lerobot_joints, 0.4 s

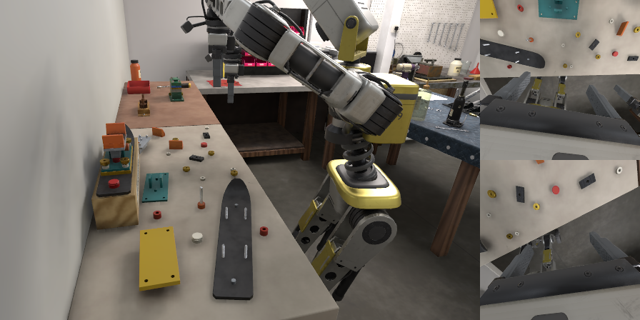R joints 100 69 -81 116 101 -105 48, 372 -300 215, 0 0 -100, 0 -100 0, 110. L joints 120 8 -88 77 119 -102 73, 404 -22 333, 0 0 -100, 0 -100 0, 110. Torso joints 419. Base. Camera 354 911 514, -2 -91 -42, -100 1 3
{"right_j1.pos": 100.3, "right_j2.pos": 69.4, "right_j3.pos": -81.5, "right_j4.pos": 115.9, "right_j5.pos": 101.3, "right_j6.pos": -104.5, "right_j7.pos": 48.0, "right_grip.pos": 100, "left_j1.pos": 120.4, "left_j2.pos": 7.6, "left_j3.pos": -88.1, "left_j4.pos": 77.5, "left_j5.pos": 118.6, "left_j6.pos": -101.7, "left_j7.pos": 73.4, "left_grip.pos": 100, "t1.pos": 419.2, "forward.pos": 0.0, "left.pos": 0.0, "turn_left.pos": 0.0}

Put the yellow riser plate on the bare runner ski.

{"right_j1.pos": 100.4, "right_j2.pos": 69.7, "right_j3.pos": -81.4, "right_j4.pos": 116.3, "right_j5.pos": 101.4, "right_j6.pos": -104.6, "right_j7.pos": 48.1, "right_grip.pos": 100, "left_j1.pos": 120.6, "left_j2.pos": 7.7, "left_j3.pos": -88.0, "left_j4.pos": 77.9, "left_j5.pos": 118.8, "left_j6.pos": -101.7, "left_j7.pos": 73.8, "left_grip.pos": 100, "t1.pos": 419.2, "forward.pos": 46.6, "left.pos": 0.0, "turn_left.pos": 0.0}
